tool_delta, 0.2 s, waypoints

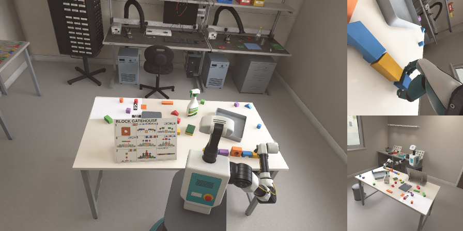R 806 1235 1115, 34 94 0, 0 0 100, 46, tips 15 14 125, 24 76 126, 6 76 126, -10 42 57, -22 41 51. Base. Camera 1256, 6 63 77, 100 -10 0

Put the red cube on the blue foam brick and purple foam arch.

R500500500500500500505t500499500i500505500m500505500r500498505l500499504 B500500500
